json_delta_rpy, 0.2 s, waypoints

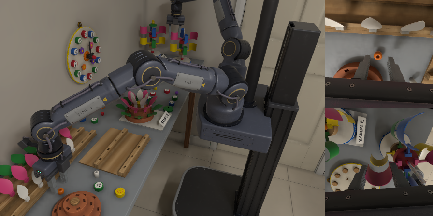R 467 -556 208, 1 0 -100, -96 -27 -1, 49. L 504 619 42, 0 0 -100, -3 -100 0, 36. Base. Camera 52 1056 680, 24 -81 -53, -95 -31 4

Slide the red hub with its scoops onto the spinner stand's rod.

{"right": {"position": {"x": -0.3, "y": 0.0, "z": 0.1}, "rotation": {"roll": 0.0, "pitch": 0.1, "yaw": 0.0}, "grip": 0.58}, "base": {"forward": -0.1, "left": 0.1, "turn_left": 0.0}}
